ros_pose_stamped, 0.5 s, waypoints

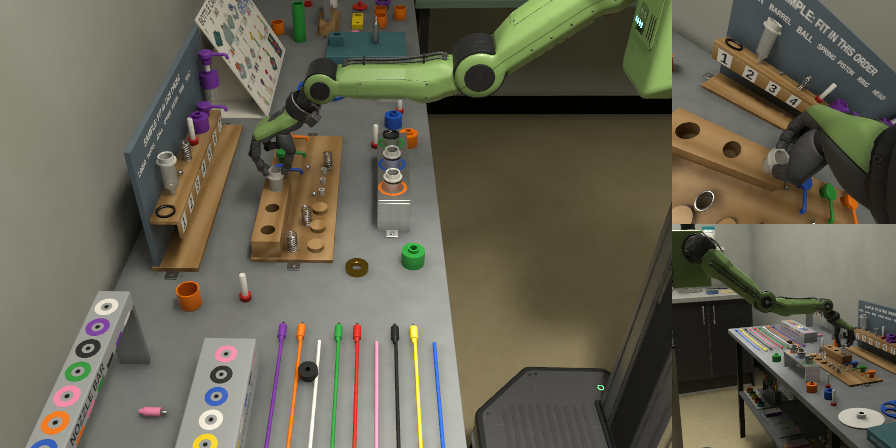R 712 -212 99, 0 0 -100, 99 -13 0, 23, tips 15 28 124, 23 64 125, 7 67 126, -10 40 59. Base. Camera 510 925 857, 6 -78 -62, -100 -5 -3
pose: {position: {x: 0.7117, y: -0.2122, z: 0.0988}, orientation: {x: -0.752, y: -0.659, z: 0.000, w: 0.001}}
gripper: {position: 0.0228}
thumb: {thumb_x: 0.0152, thumb_y: 0.0277, thumb_z: 0.1241}
index: {index_x: 0.0235, index_y: 0.0640, index_z: 0.1253}
middle: {middle_x: 0.0067, middle_y: 0.0669, middle_z: 0.1258}
ring: {ring_x: -0.0098, ring_y: 0.0400, ring_z: 0.0593}
base: {forward: 0.0000, left: 0.0000, turn_left: 0.000}

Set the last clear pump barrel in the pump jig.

pose: {position: {x: 0.7090, y: -0.2139, z: 0.1430}, orientation: {x: -0.754, y: -0.657, z: 0.001, w: 0.001}}
gripper: {position: 0.0064}
thumb: {thumb_x: 0.0161, thumb_y: 0.0387, thumb_z: 0.1206}
index: {index_x: 0.0226, index_y: 0.0591, index_z: 0.1241}
middle: {middle_x: 0.0055, middle_y: 0.0596, middle_z: 0.1228}
ring: {ring_x: -0.0098, ring_y: 0.0418, ring_z: 0.0559}
